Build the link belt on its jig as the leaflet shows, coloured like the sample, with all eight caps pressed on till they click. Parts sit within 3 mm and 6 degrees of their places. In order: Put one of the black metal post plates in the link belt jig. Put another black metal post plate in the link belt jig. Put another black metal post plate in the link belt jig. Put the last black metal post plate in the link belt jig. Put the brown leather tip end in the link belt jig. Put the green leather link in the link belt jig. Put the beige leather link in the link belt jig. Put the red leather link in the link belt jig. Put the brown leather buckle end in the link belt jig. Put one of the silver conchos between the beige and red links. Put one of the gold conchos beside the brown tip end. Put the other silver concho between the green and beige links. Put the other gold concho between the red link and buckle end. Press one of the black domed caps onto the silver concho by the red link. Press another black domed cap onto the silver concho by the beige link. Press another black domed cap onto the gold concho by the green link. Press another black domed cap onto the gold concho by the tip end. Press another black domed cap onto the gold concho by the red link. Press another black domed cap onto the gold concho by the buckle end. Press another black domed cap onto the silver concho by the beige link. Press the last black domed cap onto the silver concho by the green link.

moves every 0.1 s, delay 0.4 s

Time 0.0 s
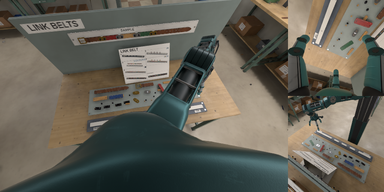C562 R583646356500600500484500599148t500416653i573542653m427542653e547568320 E492562

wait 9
R499500501
R492503506500497500500t500506500i495497500m505497500
R483508513501493500500t500512500i490494500m510494500
R473512521501488500500t500511500i490494500m510494500
R466515525501486501500t500509500i491495500m509495500
R461517527501484501500t500506500i491495500m509495500
R459518526502483500500t500505500i491495500m509495500
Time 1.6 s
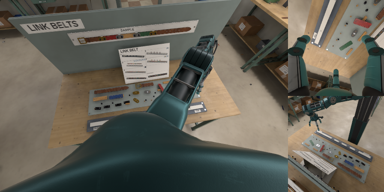C562 R581647357500600500481500598144t500419653i570540653m430540653e546569320 E492562

R457517525502482500500t500505500i491495500m509495500
R457516523502483501500t500507500i491495500m509495500e471519508
R461516518501485501500t500508500i491495500m509495500e472537500
R466513514501488501500t500508500i490494500m510494500e476531497
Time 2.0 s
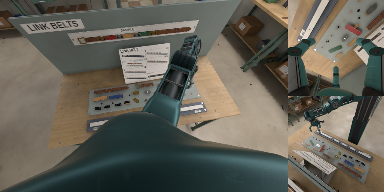C562 R567653367499600502462498592117t500432653i557533653m443533653e537575324 E492562

R469512512501489500500t500508500i490494499m510494499e479515500
R464513512501487500500t500508500i490494495m510494495e477510502
R457515512501484501500t500508500i489494489m510494489e473512503
R452516512501482501500t500509499i489494485m511494485e471514500
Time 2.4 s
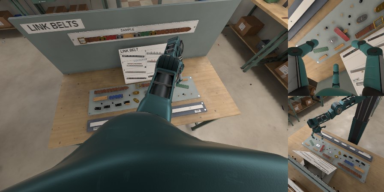C562 R550660375498600503442496581095t500440653i547527653m453527653e525583327 E492562

R451516510501482501500t500512494i490495489m510494489e470514500
R451517508501483500500t500512489i491495494m509495494e470516497
R452516506501483500500t500511486i491495498m509495498e471515496
R452516503501482501500t500511489i490494499m510494499e471517494
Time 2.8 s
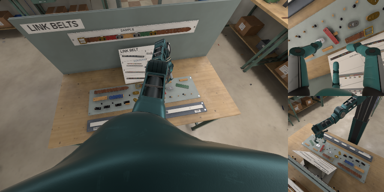C562 R534665380496600503427495568067t500450653i532519645m467519645e515589327 E492562

R452515501501482501500t500509494i495497500m506496500e472516492
R452516497500483500500t500507498i496497500m504497500e473517490
R452516496500483500500t500505500i496498500m503498500e473515488
R452515495501482500500t500505500i497498500e474517487
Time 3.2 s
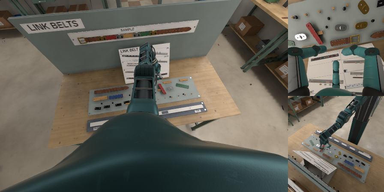C562 R514672383495600503412494547039t500466640i521512637m478512637e503594326 E492562

R453515492501482500500t500505500m502499500
R454514490500482500500t500506500
R455514488500483500500t500505500
R456512486500483500500t500505500
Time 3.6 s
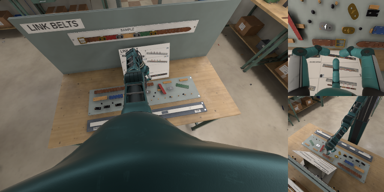C562 R494678381494600502403494524024t500475637i515509637m484509637e491601322 E492562

R457512484500482500500t500502499i496498498m504498498
R458510483500482500500t500501500i499500500m501500500
R459509481501482500500t500501500
R460508478501482500500i502501501m498501501
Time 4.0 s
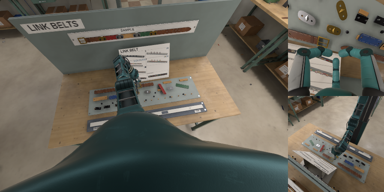C562 R475684377494600501400494499018t500481637i514508637m486508637e481607316 E492562

R461508477500482500500
R463508476500483499500
R464508475500483499500
R466508473500482499500
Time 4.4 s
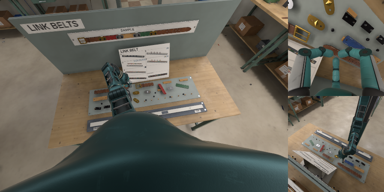C562 R458688369495600500404495473014t500483636i513508636m487508636e473614308 E492562

R467508472500482500500
R469509471501482500500
R471509470501482499500
R473511468501482499500
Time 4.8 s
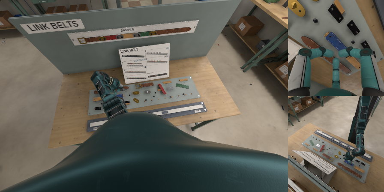C562 R443692359497600499414496450016t500484636i514508637m486508637e467620299 E492562

R474513469500483499500
R478515472500485499500
R483515477501488499500
R489513484500492500500
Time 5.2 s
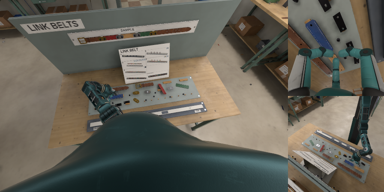C562 R431695347498600499429498429016t500484636i514508637m486508637e464625289 E492562

R494509491500495500500
R497504496
R499502498500499500500
hold
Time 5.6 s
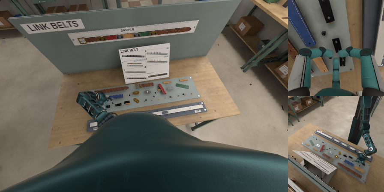C562 R423701336500600500445500417016t500484636i514508637m486508637e463628281 E492562

hold
hold
R501504501
R501508502
R501510502
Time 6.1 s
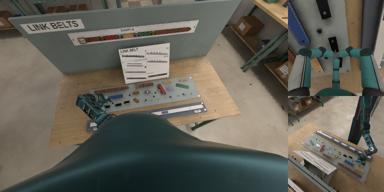C562 R421703334500600500448500415016t500484636i514508637m486508637e462629279 E492562

R500509501
R500507500t500502499i497498498m503498498
R500504500t500502500i498499500m502499500
R500502500t500503499i496498498m504498498
Rt500499500i500500501m500500501
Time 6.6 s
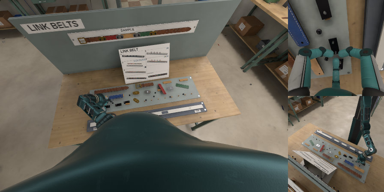C562 R421706334500600500448500415016t500484636i514508637m486508637e461628280 E492562

Rt500500501
Rt500502501i499499501m501499501
Rt500504500i496498500m504498500
Rt500505500
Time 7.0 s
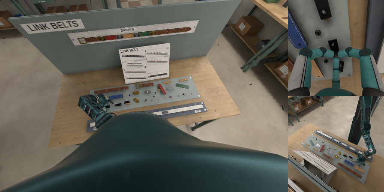C562 R422708334500600500448500415011t500486636i512507636m488507636e461627281 E492562

Rt500505500i496497500m504497500
Rt500505500i496498500m504498500
Rt500499500i500500499m502499500
Rt500502497i496498496m504498496
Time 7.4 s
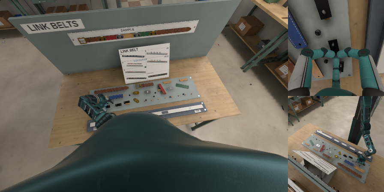C562 R422708334500600500448500415006t500488636i510506636m490506636e461627281 E492562

Rt500506495i492495493m507496493
Rt500506496
Ri493496495m506497496
hold
hold
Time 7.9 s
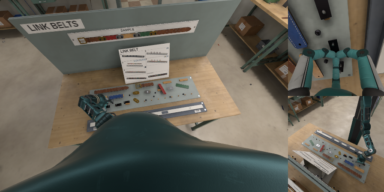C562 R422708334500600500448500415001t500490636i508505636m493504636e461627281 E492562

R500496500
R500493500
R500490500
R501488499
R503485496
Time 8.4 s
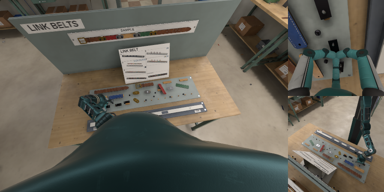C562 R422708334500600500448500415000t500491636i508504636m493504636e461627281 E492562

R507484490501500500500
R514487481502500499500
R520492472503501498500i492495494m507496495
R524497466505501496500t500506496i491495493m508496494
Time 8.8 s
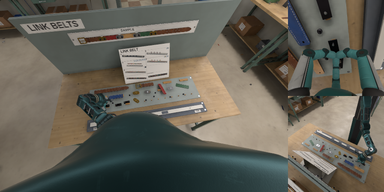C562 R422703334500600500448500415000t500491636i508504636m493504636e462629279 E492562

R526500463506501495500t500507495i490494492m508495493
R527502462507500495500
R526504464506500496500
R522509470504501497500
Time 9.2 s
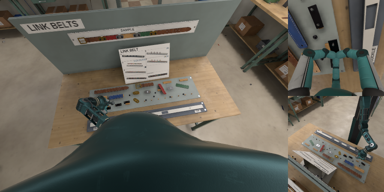C562 R428699326502600504447504415000t500491636i508504636m493504635e470635271 E492562

R517512478502501498500
R510511486t500504497i493496495m505497496
R505507492
R502504497
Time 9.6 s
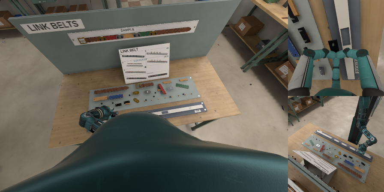C562 R439700311507599513447515416000t500491636i508504636m493504635e482642259 E492562

hold
hold
hold
hold
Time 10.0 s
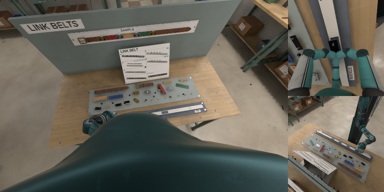C562 R443703306509599514447517417000t500491636i508504636m493504635e488644254 E492562

hold
R500500499
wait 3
R502503501499500499500
R503506501
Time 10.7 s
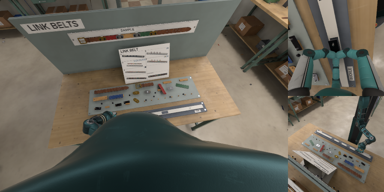C562 R443704306509599514447517417000t500491636i508504636m493504635e488644254 E492562

R502507501499500499500
R500506500
R498503499
R498501497
R498501497498500501500
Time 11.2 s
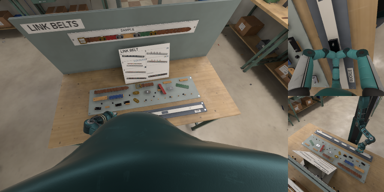C562 R444705306510599513447516417000t500491636i508504636m493504635e488644255 E492562

R499501498495500502500
R499502499492499505500t500506497i494495495
R500503500491499506500t500507496i493494494m506496495
R501502500493499506500t500507495i492494493m507496495
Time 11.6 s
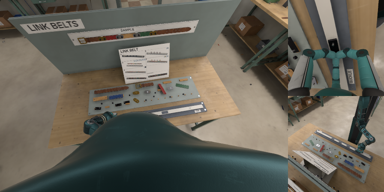C562 R443706305510599513447516417000t500491636i508504636m493504635e487643255 E492562

R500502500496499504500t500508495i491493493
R500502500i491493492m508495494
Ri491493492
Ri491493492
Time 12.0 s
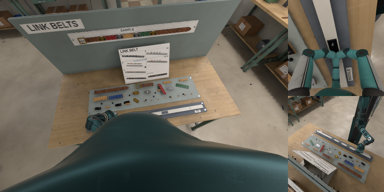C562 R443707305504600502447504415000t500491636i507504636m493504635e488644255 E492562

Ri491493492
R500501500499500500500t500506497i493495495m506496496
R500501499498500501500t500502499i498498499m502499499
R500501499497501501500t500499500i501500500m499500500
R500501499t500498500m499501500
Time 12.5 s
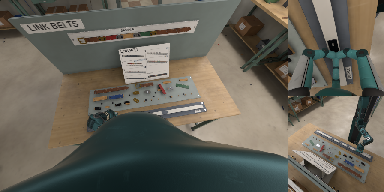C562 R443707305501600500448500415000t500491636i507504636m493504635e489644255 E492562

R500500499t500498500i502501500m498501500
R500497499t500498500i502501500m498501500
R500493499t500496500i503502500m497502500
R500490500
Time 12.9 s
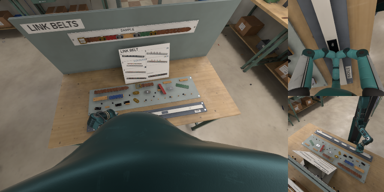C562 R443707305500600497447497415002t500490636i508505636m493504636e489644256 E492562

R499488501t500498500i502501500m498501500
R493487506t500498500i503502500m497502500
R484486511t500499500m497502501
R472488519500499500500
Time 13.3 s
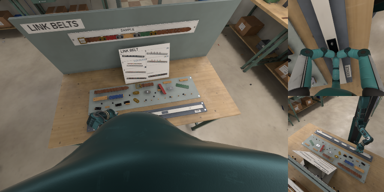C562 R443705305500600497447497415008t500486636i511506636m490506635e489644256 E492562

R464489524501499500500
R462480526
R464468524501499500500
R467460522501499500500
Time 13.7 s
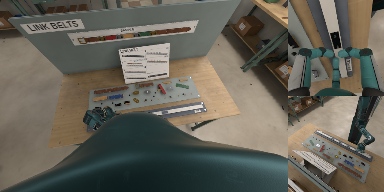C562 R439700308500600497447497415014t500484636i513508636m487507636e486643258 E492562

R469458520502499500500
R470458520
R469460520
R470468520
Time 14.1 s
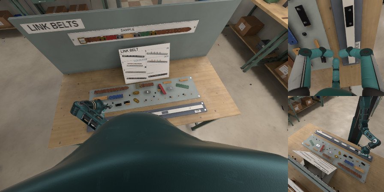C562 R424690318500600498448498414015t500484636i514508636m486508636e472637267 E492562

R474478517
R482489512501499500500
R489495508
hold
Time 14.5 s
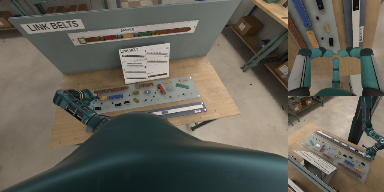C562 R411673326500600500449500414015t500484636i514508636m486508636e458628275 E492562

R499499501500500501500
hold
hold
hold
